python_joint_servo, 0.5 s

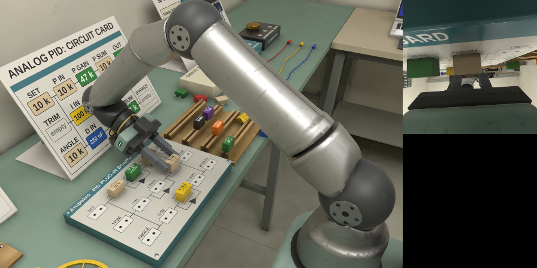R joints 6 51 1 84 -5 105 -3, 445 -55 27, -87 0 -50, 0 -100 0, 36. Torso joints 455. Camera 51 510 587, 39 -72 -58, -88 -48 0
arm.servo_j([0.104, 0.889, 0.020, 1.464, -0.090, 1.834, -0.056])
arm.gripper.move(0.036)
torso.move(0.455)

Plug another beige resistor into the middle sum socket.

arm.servo_j([0.105, 0.913, 0.020, 1.462, -0.089, 1.810, -0.054])
arm.gripper.move(0.026)
